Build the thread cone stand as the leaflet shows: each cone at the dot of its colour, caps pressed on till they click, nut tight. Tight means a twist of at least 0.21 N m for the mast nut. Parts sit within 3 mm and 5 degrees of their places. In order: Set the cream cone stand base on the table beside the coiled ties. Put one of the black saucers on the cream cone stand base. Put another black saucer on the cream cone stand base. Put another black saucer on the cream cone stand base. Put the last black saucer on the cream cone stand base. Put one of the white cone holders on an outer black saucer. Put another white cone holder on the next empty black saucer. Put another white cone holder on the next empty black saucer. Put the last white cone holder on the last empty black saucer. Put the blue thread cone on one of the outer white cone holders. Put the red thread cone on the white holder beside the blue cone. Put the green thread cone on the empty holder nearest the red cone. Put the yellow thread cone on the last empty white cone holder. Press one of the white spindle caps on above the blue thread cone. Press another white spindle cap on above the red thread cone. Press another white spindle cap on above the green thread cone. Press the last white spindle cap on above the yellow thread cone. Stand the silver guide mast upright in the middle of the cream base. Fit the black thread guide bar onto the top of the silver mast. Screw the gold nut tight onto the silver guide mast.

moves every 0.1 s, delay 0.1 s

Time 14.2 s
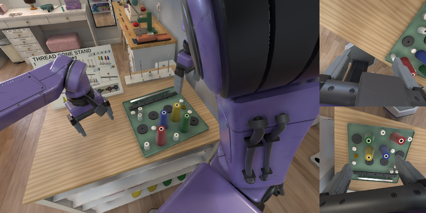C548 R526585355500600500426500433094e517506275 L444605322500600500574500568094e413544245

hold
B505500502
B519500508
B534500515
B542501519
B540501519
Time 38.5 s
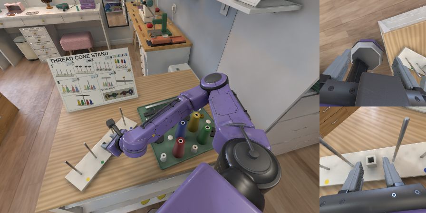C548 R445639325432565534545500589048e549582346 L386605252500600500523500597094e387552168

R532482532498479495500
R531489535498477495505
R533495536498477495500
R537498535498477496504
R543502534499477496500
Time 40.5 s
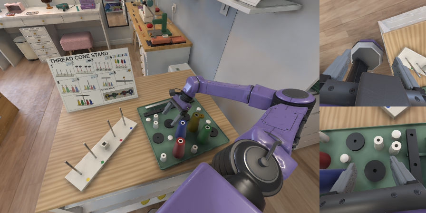C548 R511646360447579469449500586073e598578321 L386605252500600500523500597094e386552168

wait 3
R500501500
R500502501
R500503501
R500502501
hold
hold
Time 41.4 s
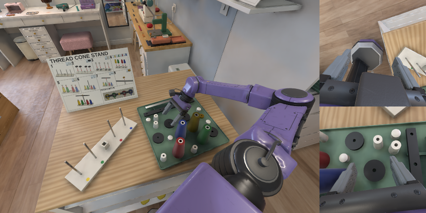C548 R511647360447579469449500586073e598578322 L386605252500600500523500597094e386552168

R500501500
R500509499
R500518498
R500523498
R500521499
R500514500
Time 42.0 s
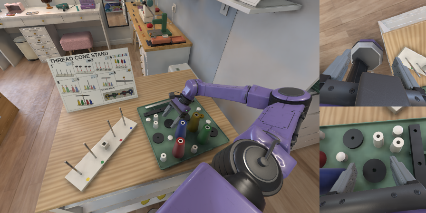C548 R511652360447579469449500586073e596578323 L386605252500600500523500597094e386552168

hold
hold
hold
R501500500500500500460
R500500500500500500460
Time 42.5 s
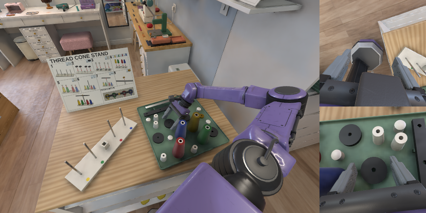C548 R511655360447579469449500586073e596578324 L386605252500600500523500597094e386552168

R500500500500500500460
R500500500500500500490
R499497500500500500490
R496486500500502500490
R491473500500504500500
R478465499500511500500
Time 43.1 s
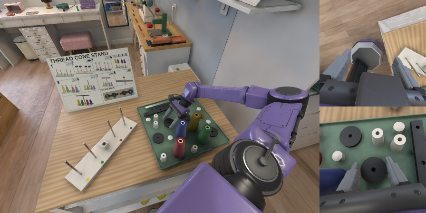C548 R510653360446579469450500587056e596578324 L386605252500600500523500597094e386552168

R465463498500517500500
R456465499500522500500
R452465499500523500500
R453466499500524501500
R453466499500524501500
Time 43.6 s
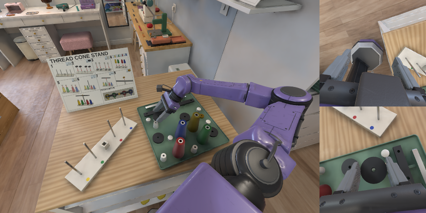C548 R494637359441579485476500597056e596577323 L386605252500600500523500597094e386552168

R454467499500524501500
R454466499500523501500
R454467499500523500500
R454466499500524500500e469487525
R454467499500524500500e463487526
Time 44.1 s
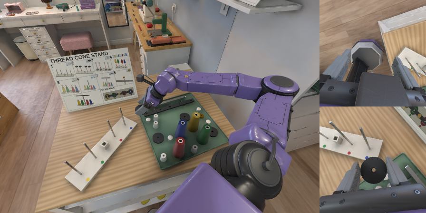C548 R473623359439579507511500599056e588573331 L386605252499600500523500597094e386552168

R454468498500524501500e460484524
R455475498500524501500e455482523
R459484499501522501500e452485520
R471501499501516501500e464493514
R484514499500509501500
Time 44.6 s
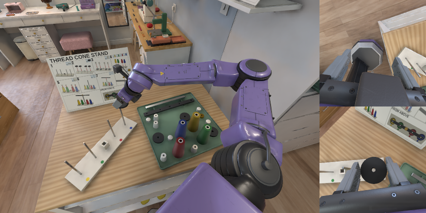C548 R454612359445579527545500590056e570566341 L386605252499600500523500597094e387552168

R496517500
R500511501
R501504500500500500500
hold
hold
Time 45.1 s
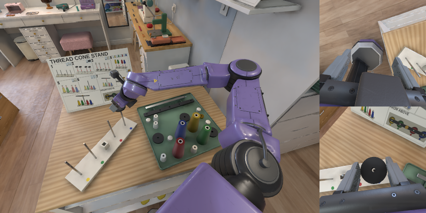C548 R452617358446579530549500587056e565567343 L386606252500600500523500597094e386552168

hold
hold
R501503501
R501507502
R501511501
R501514501
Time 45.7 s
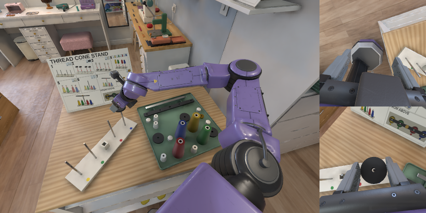C548 R452618359446579530549500587056e565567343 L386606252500600500523500597094e386552168

R500524500
R500534500
R500542500
R500545500
R500546500
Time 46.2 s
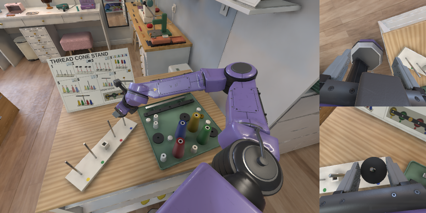C548 R452630359447579530549500587056e564571344 L386606252500600500523500597094e386552168

R501546500
R501542500
R500537500
R500527500
R500517500
